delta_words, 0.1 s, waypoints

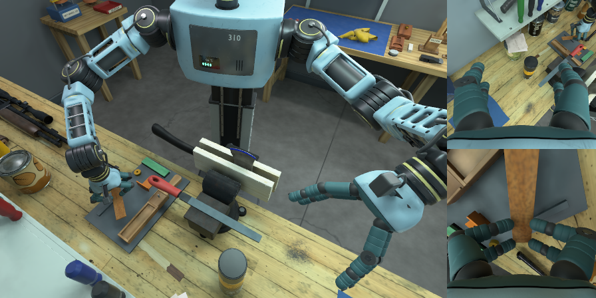R -356 701 387, 1 100 8, -91 4 -42, 19, tips 19 -17 107, 19 18 108, -19 18 109, -19 -17 109. L 151 365 130, -71 67 -23, -31 0 95, 112, tips 19 66 131, 19 -66 131, -19 -66 131, -19 66 131. Base. Camera 753, 0 77 64, 100 0 0

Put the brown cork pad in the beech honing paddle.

R right 11 down 1 near 5 tipaway 1 cw 20 tipright 2 close 2t500500500i500499500m500495497r500504497 L right 1 tipaway 0m500500500r500500500 B500500500
